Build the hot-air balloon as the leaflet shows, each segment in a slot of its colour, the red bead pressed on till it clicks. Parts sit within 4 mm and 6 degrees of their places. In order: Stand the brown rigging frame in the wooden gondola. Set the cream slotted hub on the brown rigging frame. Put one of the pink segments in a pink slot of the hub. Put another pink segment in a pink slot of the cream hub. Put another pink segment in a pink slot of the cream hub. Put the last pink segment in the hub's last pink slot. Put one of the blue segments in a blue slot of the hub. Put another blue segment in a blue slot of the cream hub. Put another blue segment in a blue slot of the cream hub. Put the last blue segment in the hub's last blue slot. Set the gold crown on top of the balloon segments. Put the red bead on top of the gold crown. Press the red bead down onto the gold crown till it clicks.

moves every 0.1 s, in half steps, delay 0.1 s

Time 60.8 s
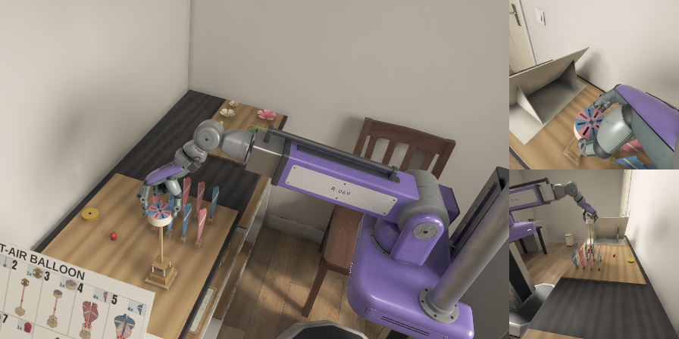C539 R468691429503593463401507509053t515512622i524579623m506580623r492528565l483531557e519647445

R503506500
R501506501
R501506501
hold
hold
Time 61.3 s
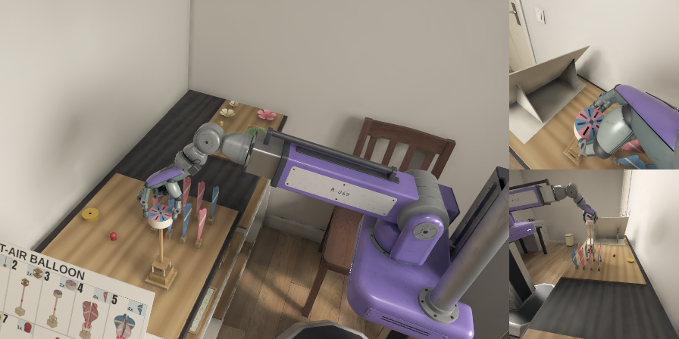C539 R468693429503593463401507509053t515512622i524579623m506580623r492528565l483531557e519648444

hold
R503514503
R501532501
R501548501
R501554501
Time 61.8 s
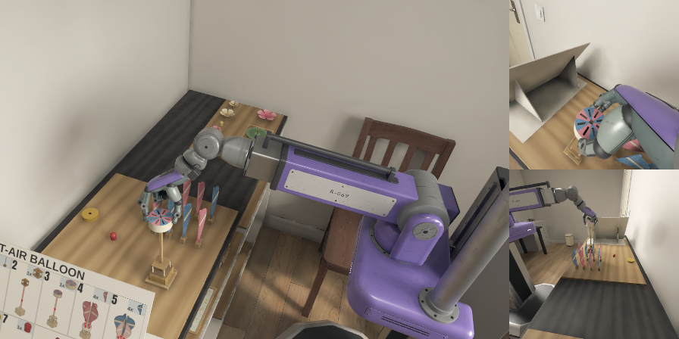C539 R468697429503593463401507509053t515512622i524579623m506580623r492528565l483531557e519651445

R503564503
R501568501
R503568500
R503566500
R503568503
